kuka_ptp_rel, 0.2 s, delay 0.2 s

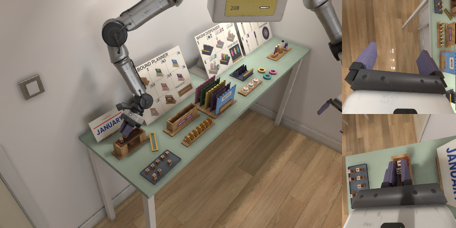R joints 34 64 -113 89 -18 -63 -25, 284 -552 120, 54 -54 -65, -71 -70 0, 13. L joints 1 41 -11 103 79 -65 138, 442 286 299, 28 -67 -68, -82 -54 19, 94. Torso joints 745. Camera 1208 -382 1024, -75 4 -66, 5 100 0

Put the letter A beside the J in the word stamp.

R: PTP_REL {A1 0.02, A2 -0.13, A3 0.02, A4 -0.16, A5 0.06, A6 0.06, A7 -0.02}
R: GRIP(0.0)
